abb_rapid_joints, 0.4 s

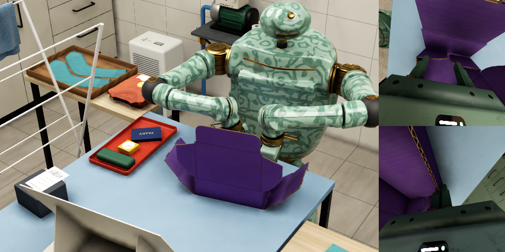R joints 99 28 -84 110 -110 84 144, 449 5 52, -1 42 -91, -100 -5 -1, 3. L joints 115 26 -96 94 -110 109 124, 504 94 79, -6 -1 -100, 100 2 -6, 63. Torso joints 246. Base. Camera 1926 470 1186, -77 -35 -54, -40 92 -2
T_ROB_R: MoveAbsJ [99.2,27.8,-84.0,109.7,-110.4,83.8,144.0], vmax, fine, tool0;
T_ROB_R: g_MoveTo 2.7;
T_ROB_L: MoveAbsJ [114.7,25.8,-96.0,93.8,-110.0,108.7,123.6], vmax, fine, tool0;
T_ROB_L: g_MoveTo 62.8;
Set_torso [245.9];
Set_base [0.0,0.0,0.0];

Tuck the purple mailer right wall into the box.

T_ROB_R: MoveAbsJ [98.5,27.7,-84.2,109.3,-110.5,83.4,143.8], vmax, fine, tool0;
T_ROB_R: g_MoveTo 45.1;
T_ROB_L: MoveAbsJ [114.1,25.5,-96.3,93.0,-109.8,108.6,122.8], vmax, fine, tool0;
T_ROB_L: g_MoveTo 64.1;
Set_base [0.1,0.0,0.0];
